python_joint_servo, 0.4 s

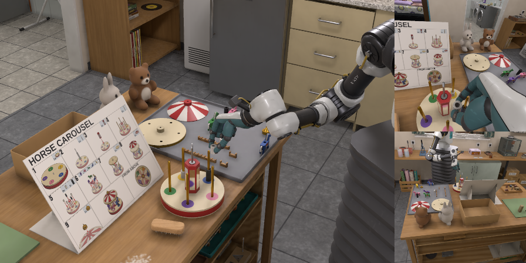R joints -17 33 126 -11 -89 113, 365 -424 1001, 50 2 -87, 2 -100 -1, 6, tips 16 31 124, 16 59 126, 7 45 63, -10 43 56, -22 42 50. Torso joints 455. Base. Camera 987 684 1860, -38 -75 -54, -89 46 0
arm.servo_j([-0.292, 0.574, 2.208, -0.198, -1.556, 1.971])
arm.gripper.move(0.006)
arm.move_thumb(0.016, 0.031, 0.124)
arm.move_index(0.016, 0.059, 0.126)
arm.move_middle(0.007, 0.045, 0.063)
arm.move_ring(-0.010, 0.043, 0.056)
arm.move_little(-0.022, 0.042, 0.050)
torso.move(0.455)
base.move(0.000, 0.000, 0.000)

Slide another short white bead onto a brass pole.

arm.servo_j([-0.294, 0.579, 2.207, -0.193, -1.553, 1.976])
arm.gripper.move(0.000)
arm.move_thumb(0.017, 0.040, 0.122)
arm.move_index(0.017, 0.050, 0.123)
arm.move_ring(-0.010, 0.043, 0.055)
arm.move_little(-0.021, 0.041, 0.051)
base.move(0.000, 0.008, 0.035)
